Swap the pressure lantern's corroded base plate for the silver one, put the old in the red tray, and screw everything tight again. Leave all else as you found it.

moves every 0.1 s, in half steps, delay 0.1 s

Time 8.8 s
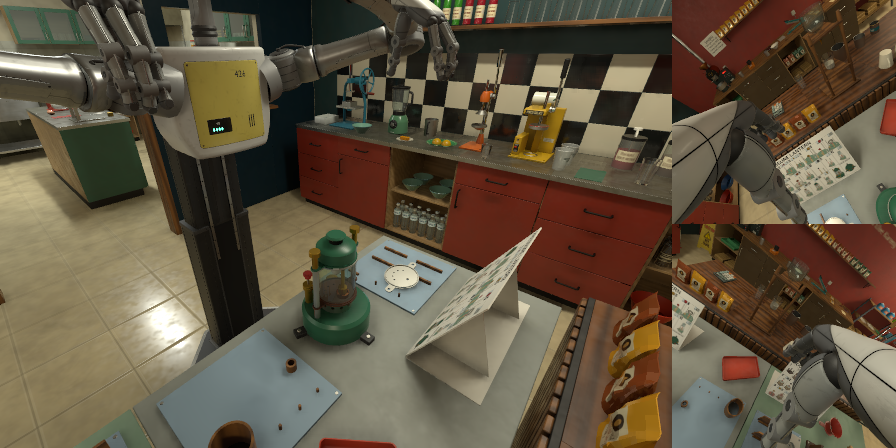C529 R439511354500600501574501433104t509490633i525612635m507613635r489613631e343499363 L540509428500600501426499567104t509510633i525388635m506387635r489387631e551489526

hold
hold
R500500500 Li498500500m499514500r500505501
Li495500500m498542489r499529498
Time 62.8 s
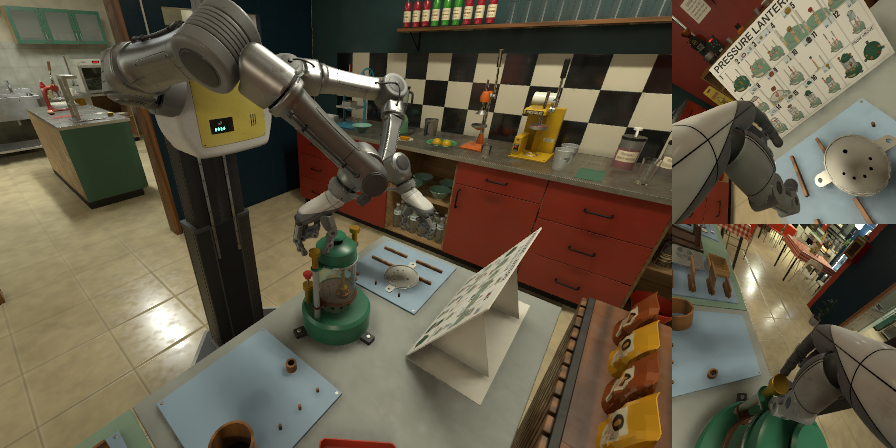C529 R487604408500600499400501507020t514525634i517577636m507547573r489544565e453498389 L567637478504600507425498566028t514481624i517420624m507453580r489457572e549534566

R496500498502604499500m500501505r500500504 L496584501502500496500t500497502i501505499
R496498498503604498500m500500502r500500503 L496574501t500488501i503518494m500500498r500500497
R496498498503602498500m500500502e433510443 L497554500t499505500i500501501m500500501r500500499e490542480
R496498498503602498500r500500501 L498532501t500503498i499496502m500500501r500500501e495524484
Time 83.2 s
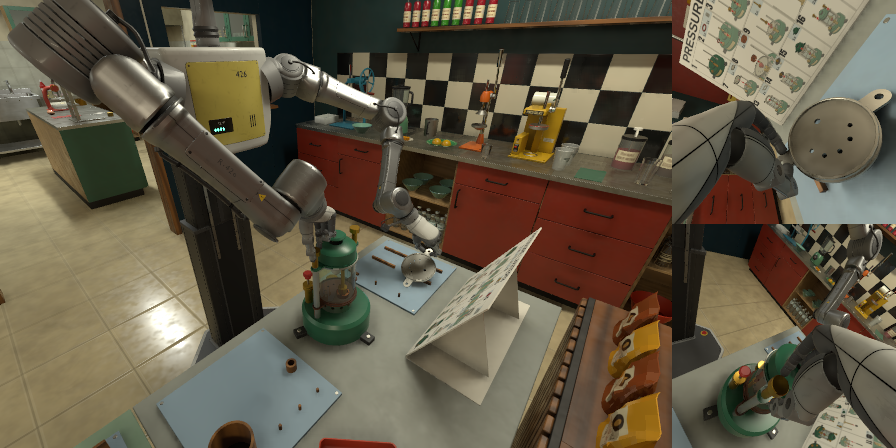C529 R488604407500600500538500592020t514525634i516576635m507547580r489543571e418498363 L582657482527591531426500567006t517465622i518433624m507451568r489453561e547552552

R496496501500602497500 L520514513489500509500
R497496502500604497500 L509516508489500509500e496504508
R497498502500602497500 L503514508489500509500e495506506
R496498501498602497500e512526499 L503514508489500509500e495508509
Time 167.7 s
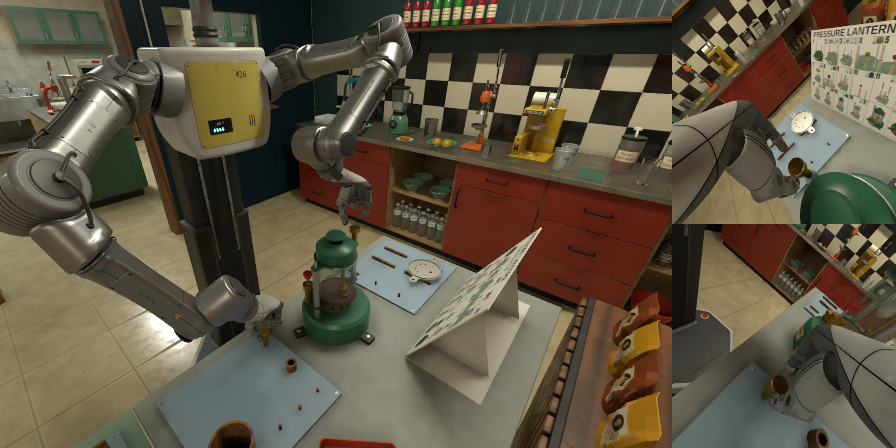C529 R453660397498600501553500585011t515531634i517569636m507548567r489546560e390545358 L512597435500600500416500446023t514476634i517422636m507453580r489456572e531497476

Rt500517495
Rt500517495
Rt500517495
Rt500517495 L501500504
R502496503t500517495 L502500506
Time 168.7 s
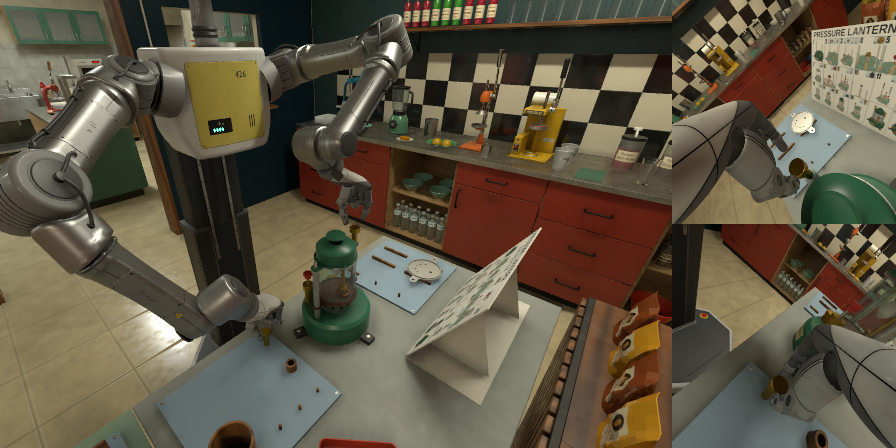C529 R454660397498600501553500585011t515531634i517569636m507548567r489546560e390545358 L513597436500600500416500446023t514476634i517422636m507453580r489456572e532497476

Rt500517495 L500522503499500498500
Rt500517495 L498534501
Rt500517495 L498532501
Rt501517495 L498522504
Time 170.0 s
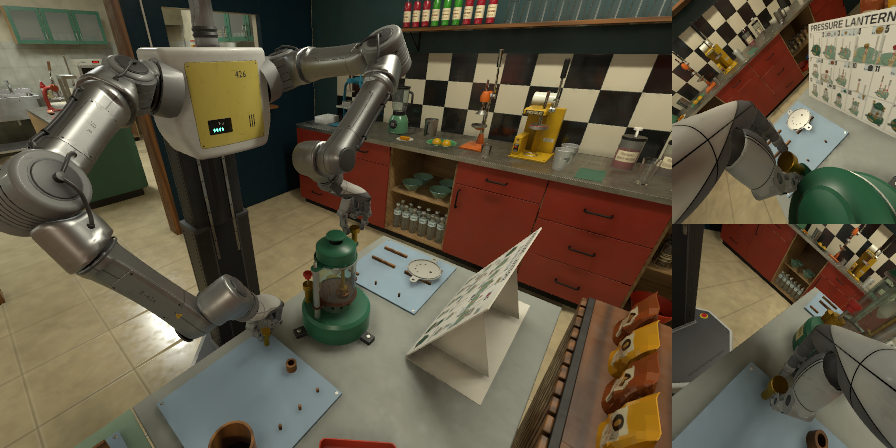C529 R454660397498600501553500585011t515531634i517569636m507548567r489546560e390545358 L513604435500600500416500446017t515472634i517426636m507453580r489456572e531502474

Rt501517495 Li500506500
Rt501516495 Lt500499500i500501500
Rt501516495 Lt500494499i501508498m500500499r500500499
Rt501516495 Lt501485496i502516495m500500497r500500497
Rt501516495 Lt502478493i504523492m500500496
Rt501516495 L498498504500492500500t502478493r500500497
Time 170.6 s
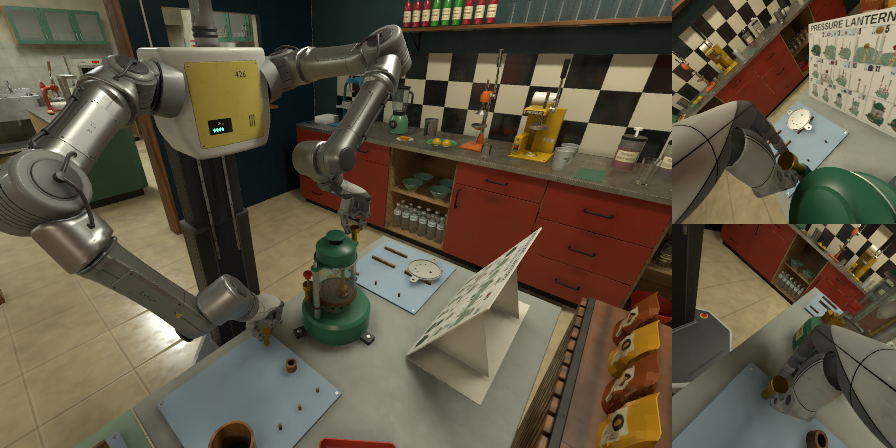C529 R454660397498600501553500585011t515532634i517569636m507548567r489546560e390545358 L513604435500600500416500446011t515469634i516431636m507453578r489456570e531502474

Rt501516495 L500498503500472500500t502477493i504523492m500500497r500500497
Rt501516495 L498498501498446501500t502478493m500500497r500500497
Rt501516495 L498498501498418501500t502478493m500500497r500500497
Rt501516495 L500498503500402500500t502478493i502524491m500500497r500499497
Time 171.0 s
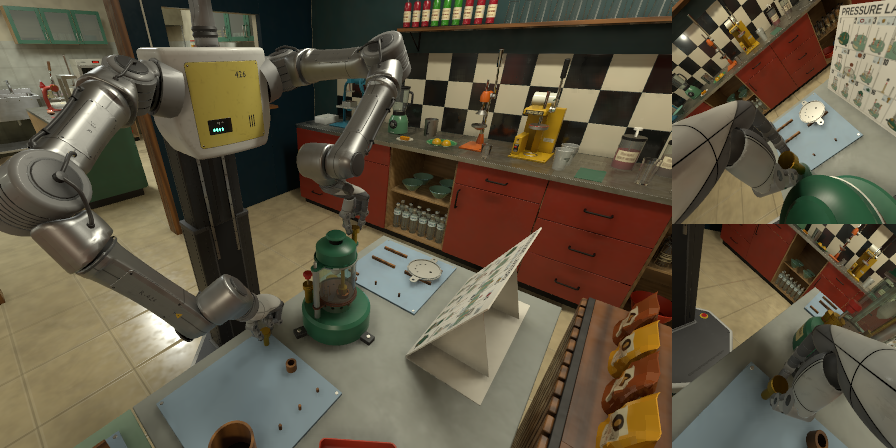C529 R454660397498600501553500585011t515532634i517569636m507548567r489546560e390545358 L512604435500600500436500423010t516468634i518431636m507453574r489456566e532505474

Rt501516495 L501498502500396500500t502478493m500500497r500499497
Rt501516495 L500498503498396501500t502478492m500500497r500499497
Rt501516495 L500498503498396501500t502478493m500500497r500499497
Rt501516495 L500498503498396501500t502478493m500499497e529532541
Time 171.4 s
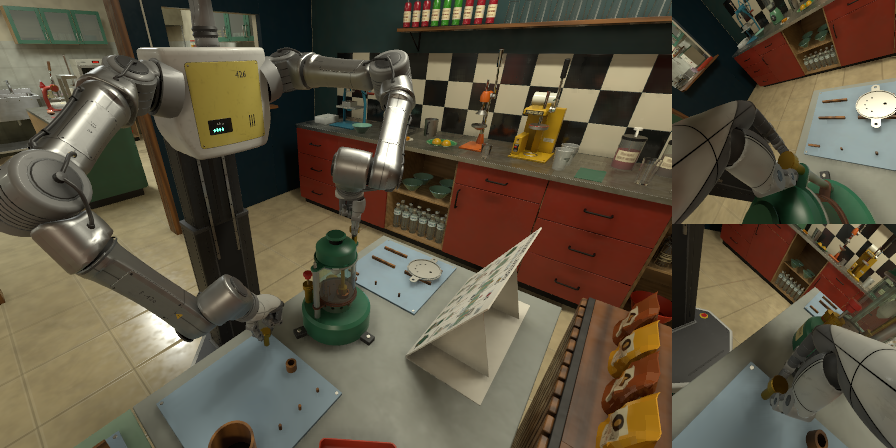C529 R454660397498600501553500585011t515532634i517569636m507548567r489546560e390545358 L512604435501600500510500400010t515468634i516431636m507453571r489455562e535515478

Rt501516495 L500498503498396501500t502478493r500499499
Rt501516495 L500498503497394500500t502478493r500499499
Rt501516495 L501498502497396500500t502478493m500499499
Rt501516495 L501498502497396502500t502478493
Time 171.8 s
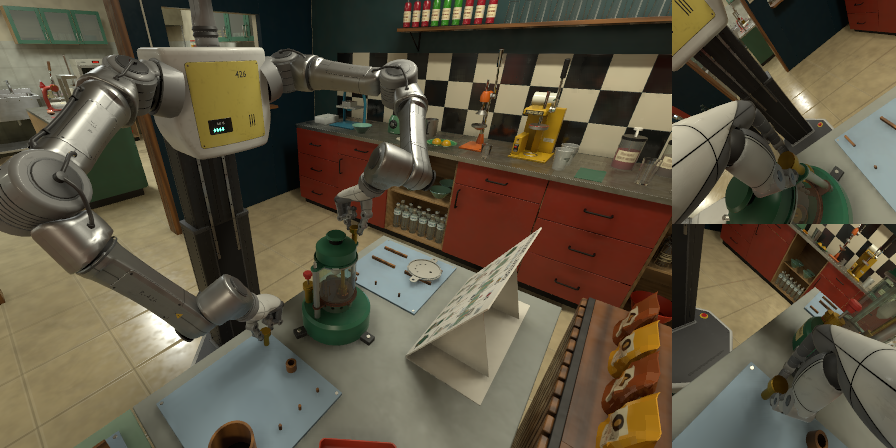C529 R454660397498600501553500585011t515532634i517569636m507548567r489546560e390545358 L512604435501600501578499438011t515468634i516431636m507452568r489454560e543521490

Rt501516495 L501498502497394502500t502478493
Rt501516495 L501498502497394500500t502478493
Rt501516496 L500498503497394500500t502478493
Rt501516496 L502498503496396501500t502478493e522480587
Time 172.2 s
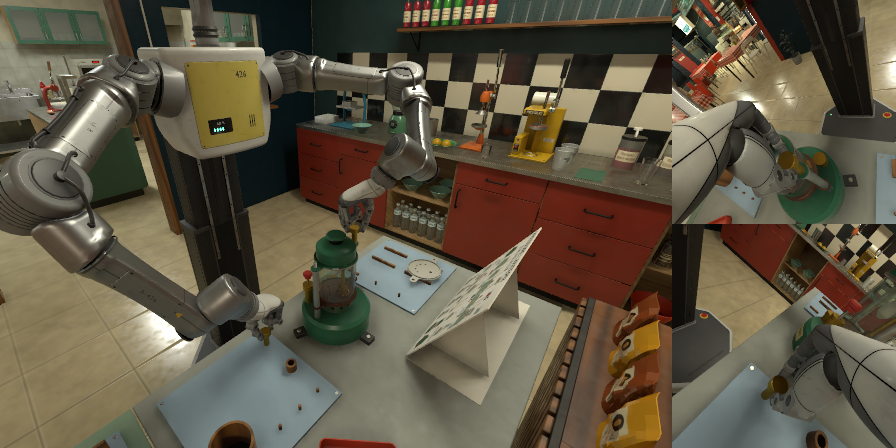C529 R454660398498600501553500585011t515532634i517569636m507548567r489546560e390545358 L513604435501600501599498513011t515468634i516431636m507451568r489454560e551522509

Rt501516495 L502498503496396501500t502478493
Rt501517495 L500498503496402501500t502478493
Rt501517495 L500498503497418500500t502478493
Rt501516495 L498500501497430500500t502478493
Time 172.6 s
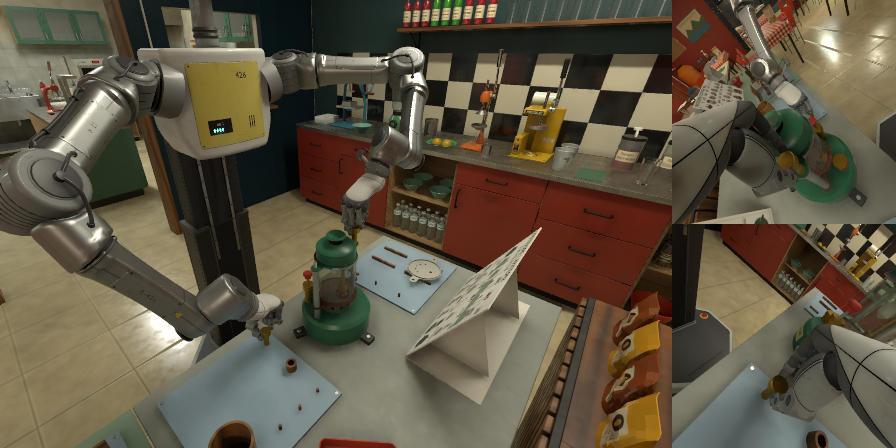C529 R454660398498600501553500585011t515532634i517569636m507548567r489546560e390545358 L513604435500600501563499578011t515468634i516431636m507451567r489454560e554514523

Rt501516495 L496500501497436500500t502478493
Rt502516495 L495498504498446501500t502478493i504523492e444372389
Rt502516495 L497498502500456500500t502477492e443406403
Rt502516495 L497496502500458497500t502477492e464456444
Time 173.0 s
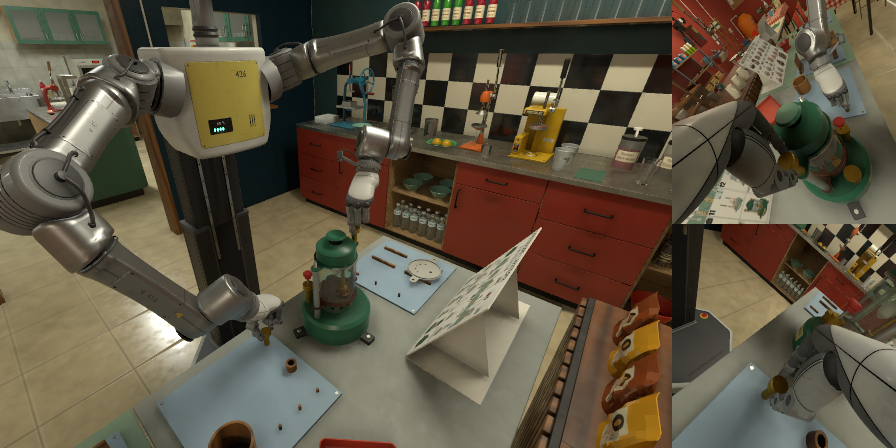C529 R454660397498600501553500585011t515532634i517569636m507548567r489546560e390545358 L513604435499600499522501598011t515469634i516432635m507451567r489454560e547488508

Rt502516495 L498496504500458497500t502477492i504521492e487490477
Rt502516495 L499498506499450498500t502475492e495502484
Rt502516495 L497498502499426498500t502476492e493512475
Rt502516495 L497496502499406498500t502476492e499534473
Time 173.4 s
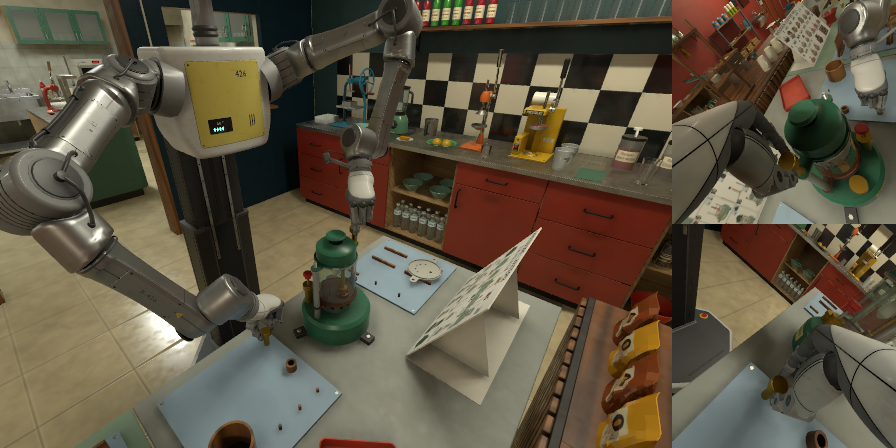C529 R454660398498600501553500585011t515532634i517569636m507548567r489546560e390545358 L513604435499600499484501599012t515470634i518433635m507451567r489454560e542482500

Rt502516496 L497498502500398497500t502476492e511562479
Rt502516496 L497498502502396499500t502475492e518588484
Rt502516495 L496498505502396499500t502476493e509598475
Rt502517495 L495498504502396499500t503475492
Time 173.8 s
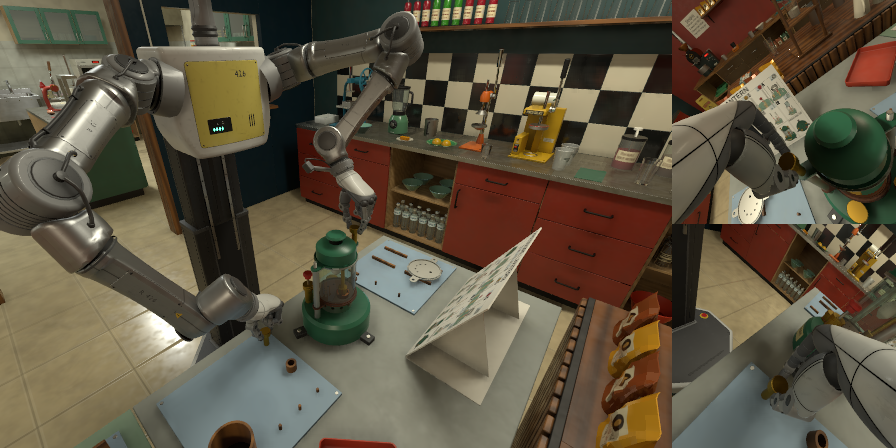C529 R454660397498600501553500585011t515531634i517569636m507548567r489546560e390545358 L513604435499600499419500558012t515470634i518433635m507451567r489454560e544494496

Rt502517495 L495498504502396499500t503475492
Rt502516495 L494498502500408497500t503476493i502520493
Rt502516495 L494498502502448499500t503476493
Rt502516495 Lt503475492
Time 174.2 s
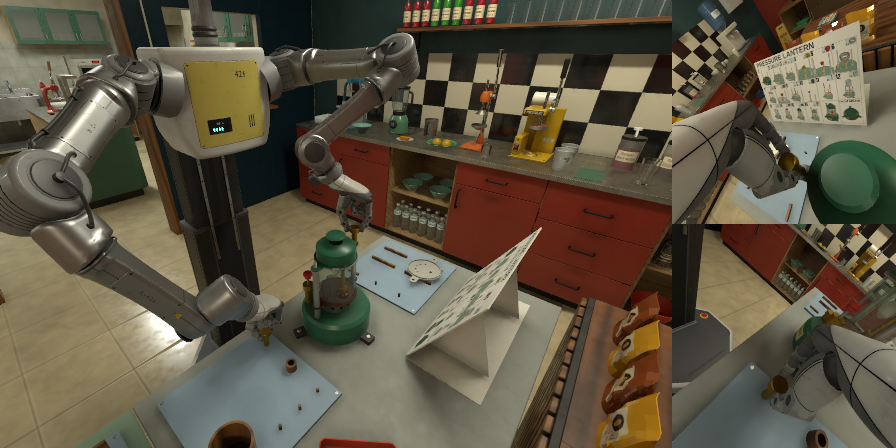C529 R454660397498600501553500585011t515532634i517569636m507548567r489546560e390545358 L513604435500600499400500492012t515470634i518432635m507451567r489454560e541506487

Rt502516495 Lt503476492i503521492
Rt502516495 Lt503476492
Lt503476492
Lt503476492
L496498501t503477492i502522492
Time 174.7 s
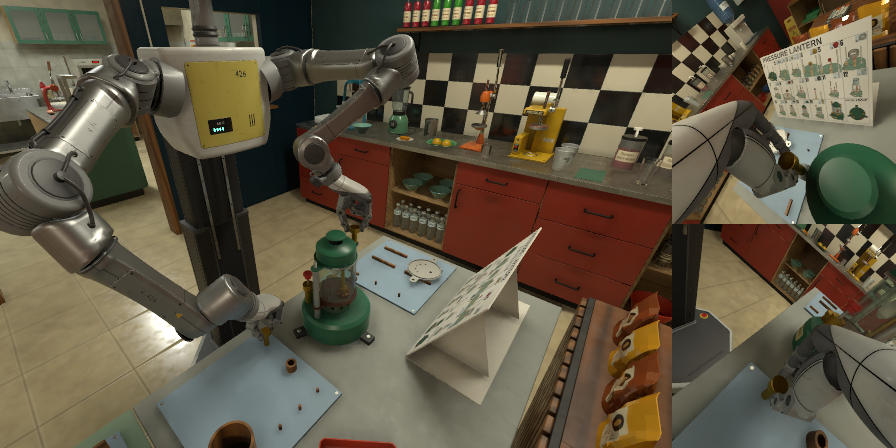C529 R454660397498600501553500585011t515532634i517569636m507548567r489546560e390545358 L513604436500600500401500490011t515469634i518432636m507451567r489454560e540507485

Lt503477493
Lt503477493
Lt503477493
Lt503477493
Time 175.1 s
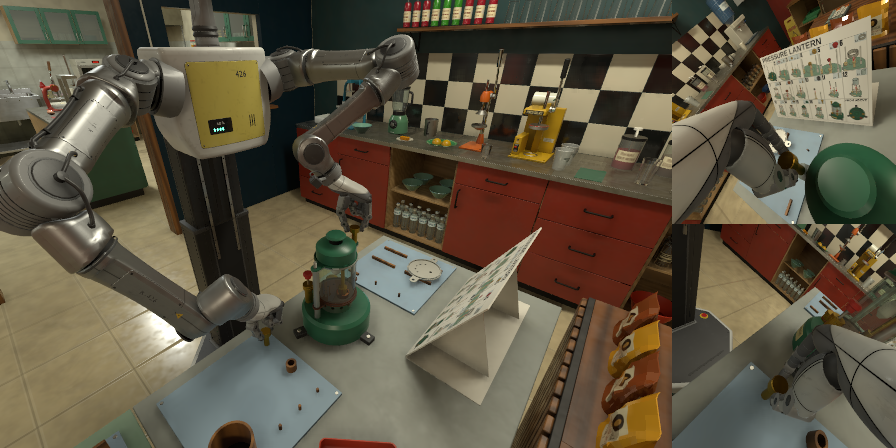C529 R454660397498600501553500585011t515532634i517569636m507548567r489546560e390545358 L513604435500600500401500490011t515468634i516431636m507451567r489454560e540507485

Rt502515496i502485495 Lt503480494i504521493
Rt501507498i501493498 L497498502500506500500t501491498i501510498
Rt500499500i500501500 L497498502500514500500t500501500i500501500e502490503
L498498501500532500500i499500500
R500496503t500499500 L498500501500554500500t500501500i500500499
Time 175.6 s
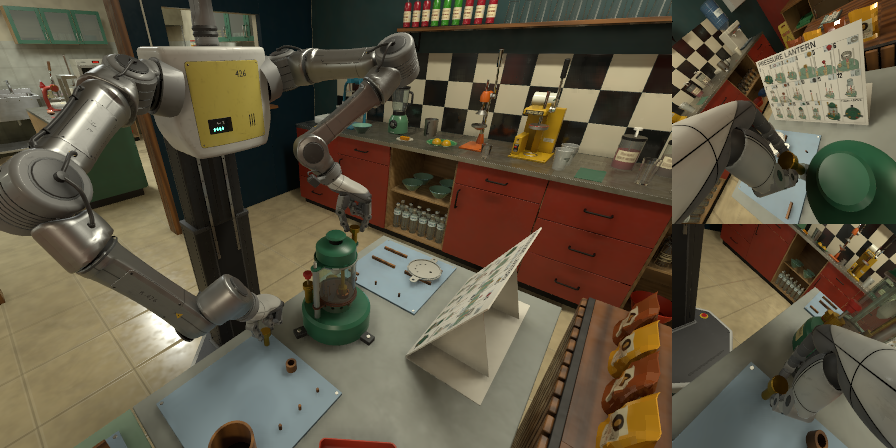C529 R454660397498600501553500585013t515530634i517571636m507548567r489546560e390545358 L512604435500600500400500498013t515469634i516429636m507451567r489454560e540506485

Ri500501500 L498500504498574501500i500500499e523486546
R500496503t500498500i500502500 L501498504498592501500t499502500i500500499
R500480503t499494500i500506500m500499502r500499502 L502498506498602501500t499506500i500495500m500500502r500501502e535478582
R501458502t499492500i500508500m500499506r500498505 L502498506498604501500t499507500i500494500r500501505
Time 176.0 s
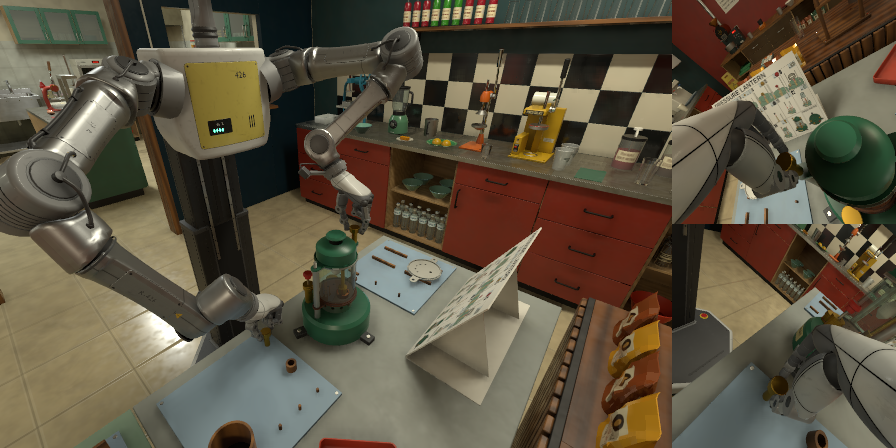C529 R454659397498600501553500585016t515529634i517573636m507548567r489546560e390544358 L512604435501600500417500555015t515471634i516428635m507451567r489454560e544503494

R498430497500508500500m500498508r500497507 L499498506500604503500t499504500i500496500m500502508r500502508e537500603
R494404489500520500500m500499508r500498507 L501498504500604503500t500500499m500502508r500502507
R490390475500544500500t500499500m500500506r500500505 L502496503497604502500t500499500i500501500m499501508r500501505
R485384461500568500500i499500499m499501504r500500504 L500498503497604502500t500499500m499500502r500501503e505480536
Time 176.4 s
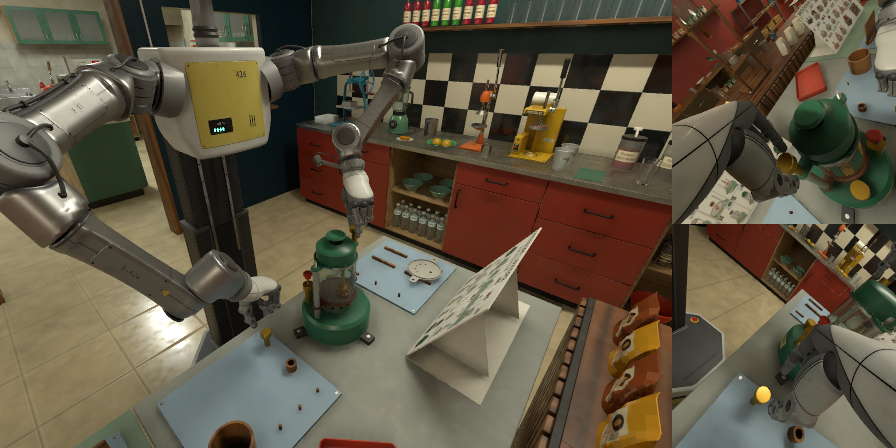C529 R454642395499600501562500578025t514522634i517580636m507546576r489543568e386532355 L512604435501600501481499598021t514475634i516423636m507453576r489456568e551500512

R481382452500580500500m499501503 L500498503500604503500m500500502r500500502
R480382447499584498500i499500500r500500501 L500496503501602502500m500500502
R481384449499584498500m500500501 L501498502500602503500r500500501
R485382451500584500500 L503498500501604502500m500499502
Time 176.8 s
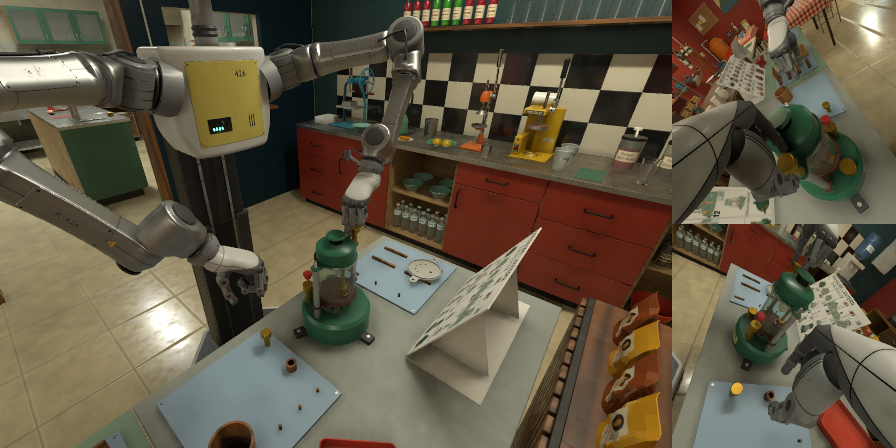C529 R450616384500600501596500529026t514522634i516580635m506547580r489543571e368509355 L512604435502600499556499583020t514475634i516423636m507454578r489456571e551495516

R487390454500578500500i500499500e447420526 L504498502501604502500
R487404460498568501500e444452526 L501498502501602502500
R485428471497552502500e456476519 L498498501503602500500
R488452481497534502500e473490511 L497496500503604500500e467526412
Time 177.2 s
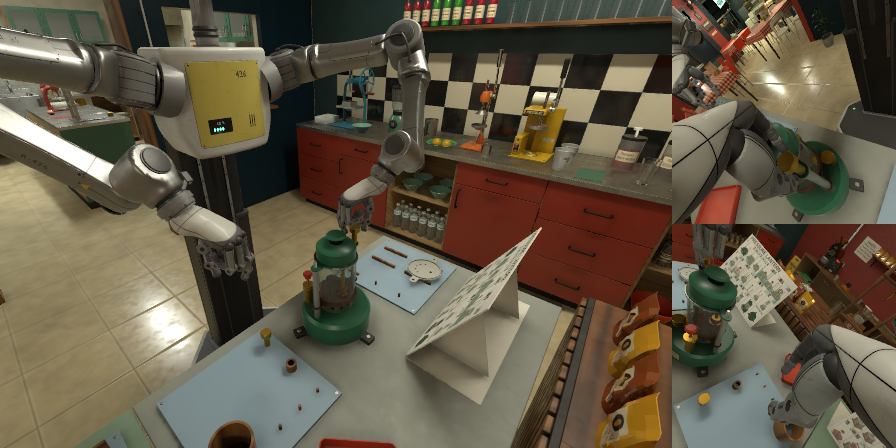C529 R447593375500600501597500474026t514522634i516580636m507547580r489543571e354492360 L512604435501600498598500518021t514475634i516423636m507453580r489457571e548498504

R491474489498518501500 L499496498504604499500
L500500500503602498500
L498498501502602499500e455518421
L497498502502604499500e457516435
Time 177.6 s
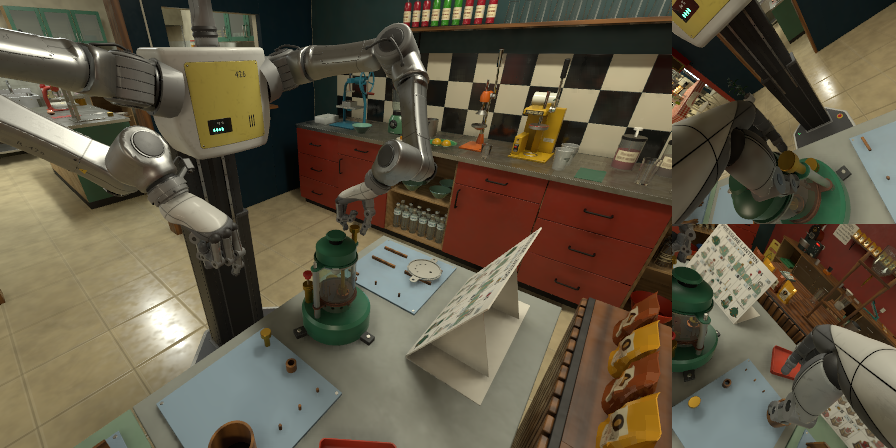C529 R446589372500600501593500463026t514522634i516580636m507547580r489543571e349491362 L512604435500600499582499443021t514475634i516423636m507453580r489457571e540501486

L498498504503604498500
L498498504503602498500
L497498502500604497500
L497498502500604497500
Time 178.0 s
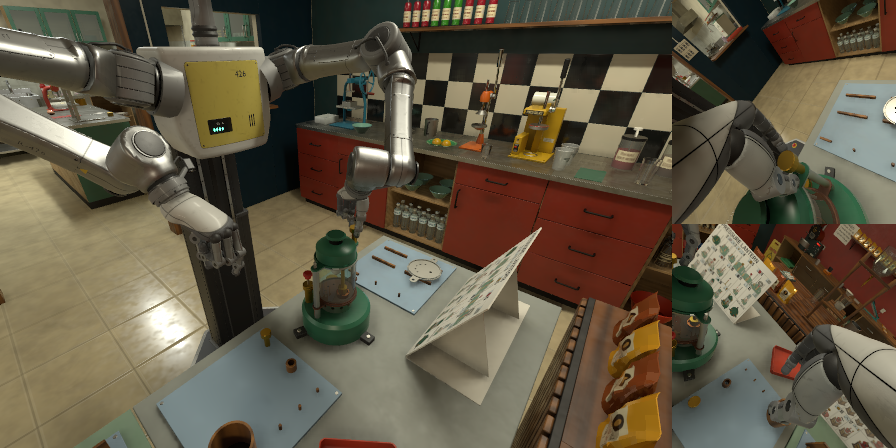C529 R446589372500600500593500463026t514522634i516580636m507547580r489543571e350491362 L512604435499600499518499402021t514475634i516423636m507453580r489457571e531501474

L500496503502604496500e451464459
L500496503500602497500
L498496501502572499500
L497498502502530499500
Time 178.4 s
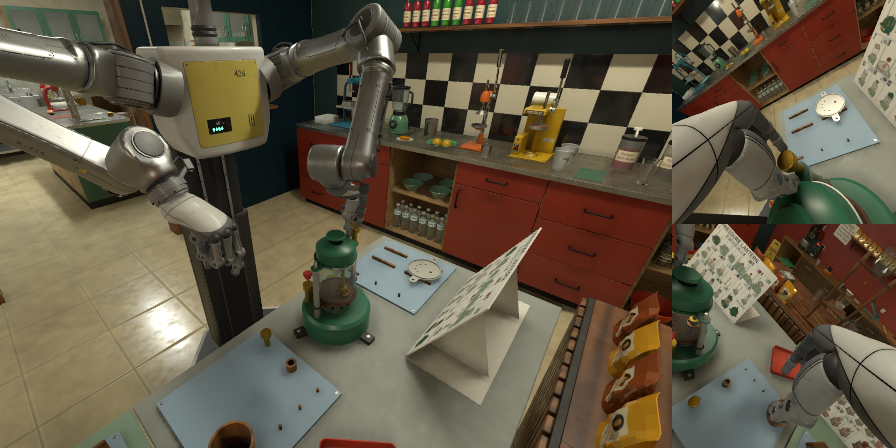C529 R446589372500600500593500463026t514522634i516580636m507547580r489543571e350491362 L512604435500600499445499416021t514475634i516423636m507453580r489457571e522493467

hold
hold
L500498503500500500500
hold
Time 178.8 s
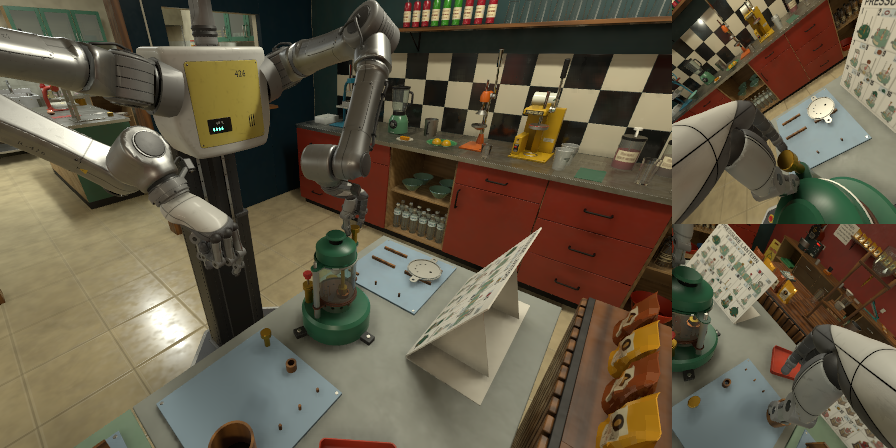C529 R446589372500600500593500463026t514522634i516580636m507547580r489543571e350491362 L512604435500600500440500420021t514475634i516423636m507453580r489457571e520492466

hold
hold
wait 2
Rt499497501i500505500m500501502
Rt497480502i501524497m499506515r500501509
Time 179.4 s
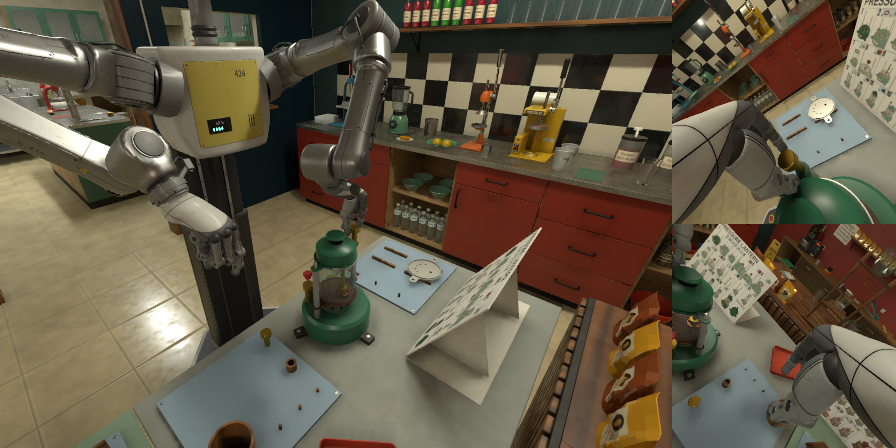C529 R446589372500600500593500463026t514522634i516580636m507547580r489543571e350491362 L512604435500600500440500420021t514475634i516423636m507453580r489457571e520492466

Rt494459495i504545488m498534538r498515535
Rt493449484i506550480m498578535r496558549
Rt495459479i507534483m501581518r497589530
Ri505520486r500583502
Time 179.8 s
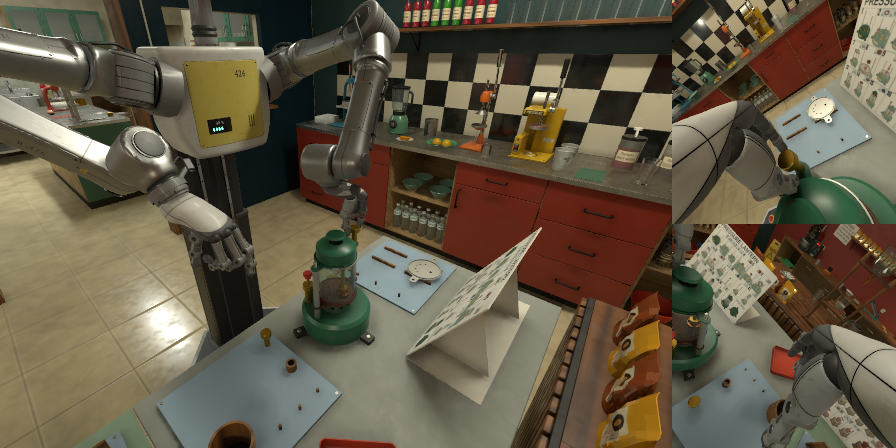C529 R446589372500600500593500463101t508484631i520622626m505579619r487558607e350491362 L512604435500600500440500420021t514475634i516423636m507453580r489457571e520492466

Rm502526491r503547487
Rm501512494r503517490
Rm500507496 Lt500499500i500502500
Rt500499499 Lt501496500i500505500
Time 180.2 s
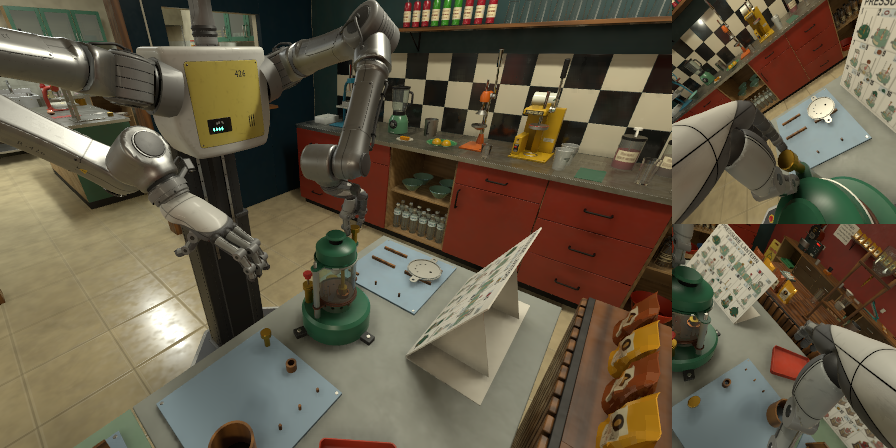C529 R446589372500600500593500463104t506462615i524642612m507640614r488641610e350491362 L512604435500600500440500420021t514475634i516423636m507453580r489457571e520492466

Rr500501500 Lt501495500i500506500
Lt501495500i500506500
Lt501496500i500501499
Lt500496500i500501499
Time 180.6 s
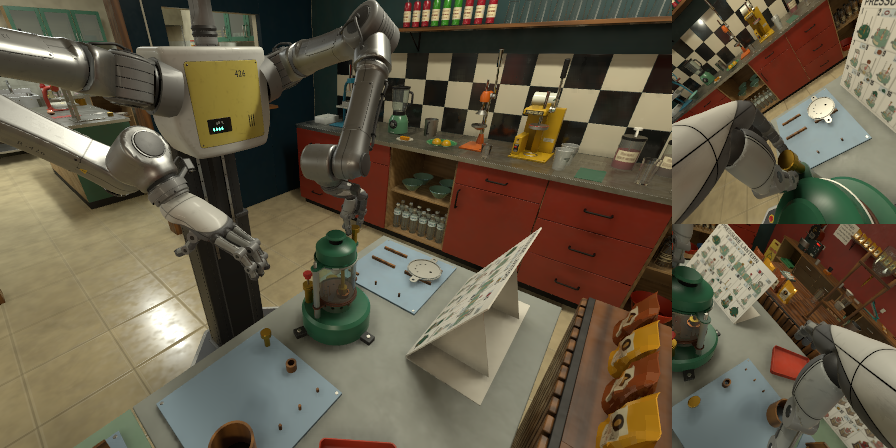C529 R446589372500600500593500463104t506462615i524642612m506642612r489643608e350491362 L512604435500600500440500420014t515470634i516427636m507453580r489457571e520492466

hold
Lt500496499i501509499
Lt500490497i502516497m500500496r500500497
Lt501486495i503520494
Lt501484495i503520494r500500497
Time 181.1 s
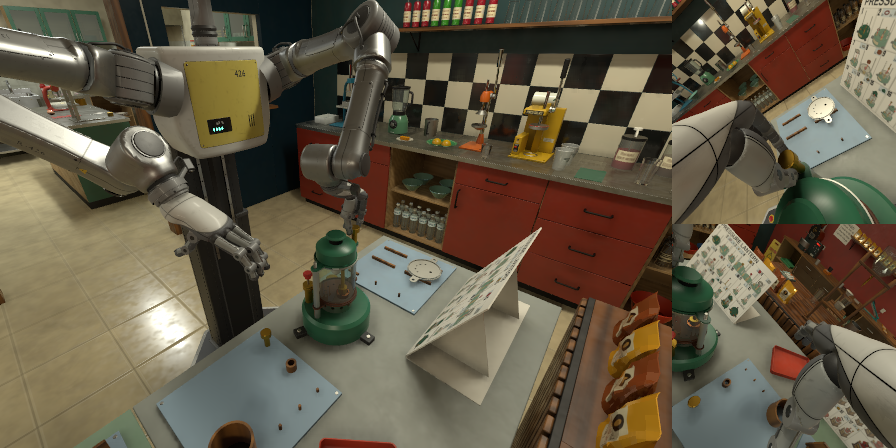C529 R446589372500600500593500463104t506462615i524642612m506643612r489643608e350491362 L512604435500600500440500420011t516468634i516428636m507453579r489457571e520492466

L501498502500484500500t501481494i503521493m500500497r500500497
L500498500500462500500t502479493i504522492m500500497r500500497
L500498500497434500500t502479493m500500497r500500497
R500498503 L501498502497410500500t502479493m500500497r500499497e529536518
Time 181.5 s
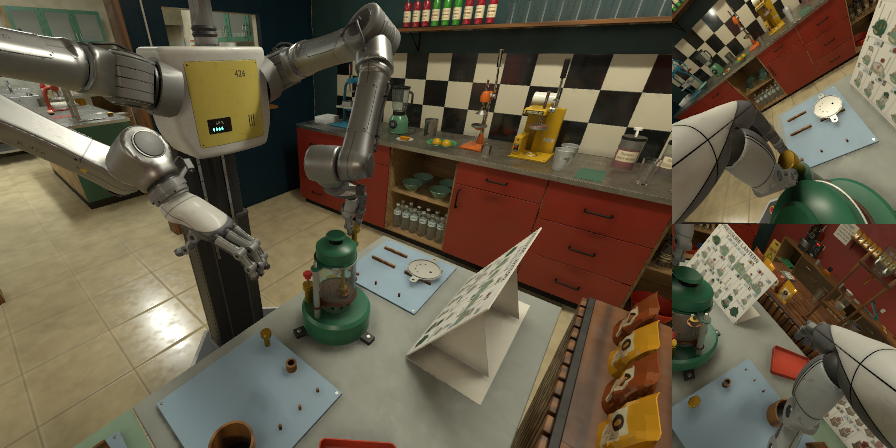C529 R446589372500600500593500463104t506462615i524642612m506643612r489643608e350491362 L512604435500600501451501413010t516467634i516430635m507452574r489457566e522494466

L501498502498396501500t501480493m500500497r500499497
L501498502498392501500t502479493m500500497r500499497
L501498502498394501500t502479493m500500497
L500498503498394501500t502479493m500500497r500499498e547522555
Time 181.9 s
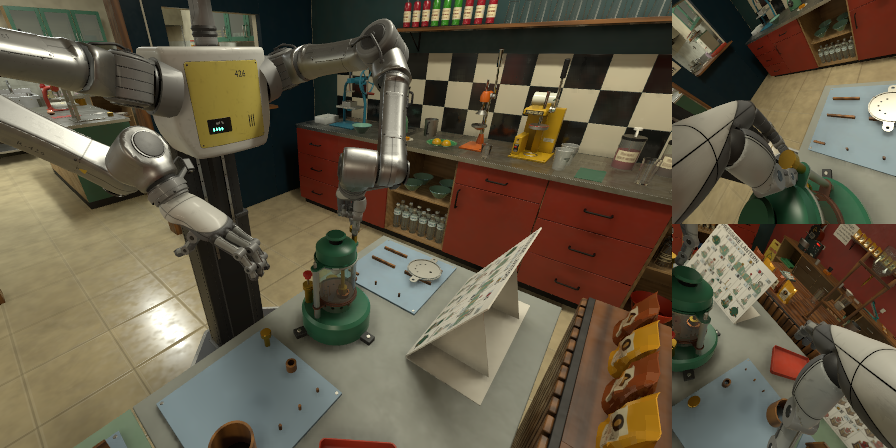C529 R446589372500600500593500463104t506462615i524642612m506643612r489643608e350491362 L512604435501600500523500403010t516467634i517430635m507452571r489456563e530501473

L501498504498392501500t502479493m500499498
L501498504498392501500t502479493r500499499
L501498504498394501500t502479493r499499499
L501498504497394502500t502479493
